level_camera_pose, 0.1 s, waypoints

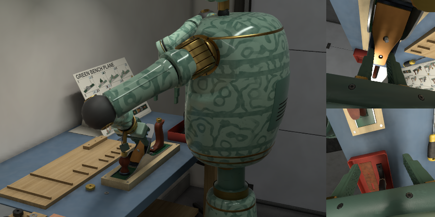R 11 543 1871, -1 100 0, -90 -1 44, 80. L -77 634 1630, 32 70 63, -90 1 44, 23. Base. Camera 1616, 0 30 95, 100 0 0
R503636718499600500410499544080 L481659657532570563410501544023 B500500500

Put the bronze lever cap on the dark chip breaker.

R503636718499600500410499543080 L481659657532571563410501544032
